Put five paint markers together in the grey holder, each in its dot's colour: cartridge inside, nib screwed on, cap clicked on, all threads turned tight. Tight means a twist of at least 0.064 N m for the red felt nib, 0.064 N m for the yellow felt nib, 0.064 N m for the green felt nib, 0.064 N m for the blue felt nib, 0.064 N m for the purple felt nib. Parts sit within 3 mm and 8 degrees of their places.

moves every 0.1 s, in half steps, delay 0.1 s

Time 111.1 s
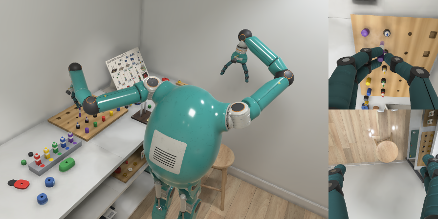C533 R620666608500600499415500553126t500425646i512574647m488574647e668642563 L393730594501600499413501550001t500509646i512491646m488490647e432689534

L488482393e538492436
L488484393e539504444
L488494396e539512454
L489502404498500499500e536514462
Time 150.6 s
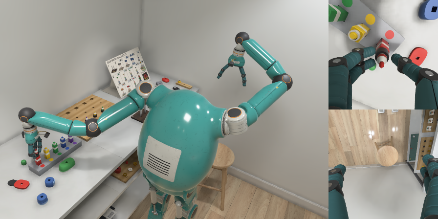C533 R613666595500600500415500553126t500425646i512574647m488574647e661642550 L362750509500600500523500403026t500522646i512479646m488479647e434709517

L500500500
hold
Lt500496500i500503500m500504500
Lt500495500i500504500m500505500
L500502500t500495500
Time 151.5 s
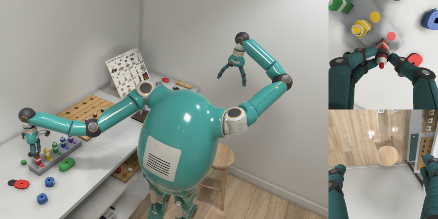C533 R613666595500600499415500553126t500425646i512574647m488574647e661642550 L362751510500600500520500402017t500518646i512482647m488485647e435707516

L498500499502594501500t500491496i500506498m500503498
L498500499502590501500t500487495i500510497m500505497
L500500500500580500500i500511497m500505498
L500500500499572502500t500490497
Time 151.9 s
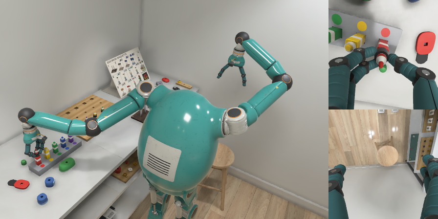C533 R613666595500600500415500553126t500425646i512574647m488574647e661642550 L361751510500600500454500411013t500515645i512481647m488487645e435703513

L500498500502566501500t500490496i500513496m500505498e501498496
L500500500502556501500t500489496i500514495m500506498
L500500500500534500500
Li500515495m500503499
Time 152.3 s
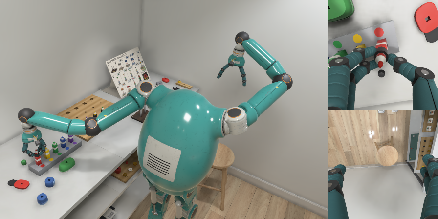C533 R613666595500600500415500553126t500425646i512574647m488574647e661642550 L361751510500600500420500440012t500514645i512481647m488490645e435702512

hold
hold
L501498498t500491497i500512496m500501500
L501496498t500497499i500504499
Lt500501500i500499500m500499500
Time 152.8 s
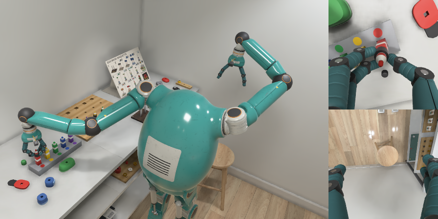C533 R613666595500600499415500553126t500425646i512574647m488574647e661642550 L361751510500600500419500442012t500515645i512481647m488490645e435702512

Lt500502500i500498500m500498500
L501488498t500503500i500497500m500496500
L500476500t500504500i500496500m500495500
L500456503t500506500i500496500m500490501
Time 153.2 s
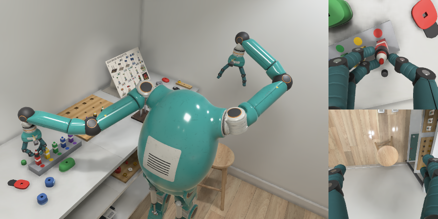C533 R613666595500600500415500553126t500425646i512574647m488574647e661642550 L361748510500600500419500442019t500518645i512477647m488487645e435701512

L502438507i500499500m500491501
L508426516500498500500i500501499
L512422530e497478498
L518446545500498500500t500501500e499498502
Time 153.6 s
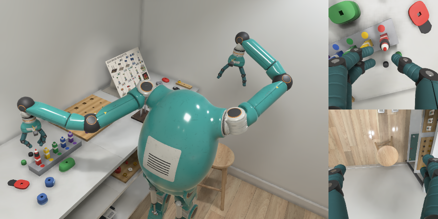C533 R613666595500600500415500553126t500425646i512574647m488574647e661642550 L363733513500600500419500441028t500523645i512477646m488479646e434695510

L525478561500496500500i500501500e503518502
L533504577e505534507
L537514591501496498500e505536509
L540518598500496497500e503528510
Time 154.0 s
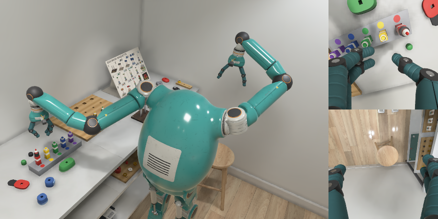C533 R613666595500600499415500553126t500425646i512574647m488574647e661642550 L370731530499600500421500439029t500524646i512477646m488478646e436701511

L540518598498496499500e500522510
L538518600500496500500e496520515
L538518600501494498500e493510515
L538516600501494498500e488490511
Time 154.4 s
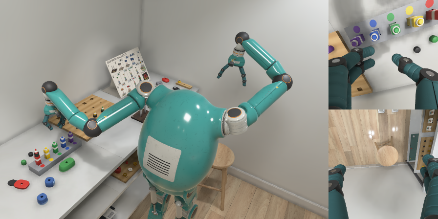C533 R613666595500600499415500553126t500425646i512574647m488574647e661642550 L378735552500600499423499436029t500524646i512478646m488478646e435705514

L538518597501494498500e484484513
L538518597e481484518
L540518598501496498500e476498530
L540518598500494500500e475512544
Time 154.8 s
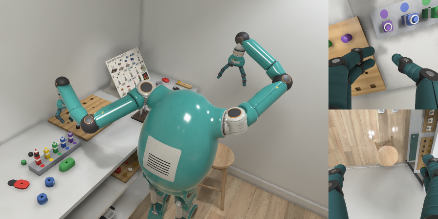C533 R613666595500600500415500553126t500425646i512574647m488574647e661642550 L387739574500600499426500433029t500524646i512478646m488478646e430702519

L538518600502494501500e474508548
L538520600502496501500e473498550
L540520598501496498500
L538522597501496498500e473500563
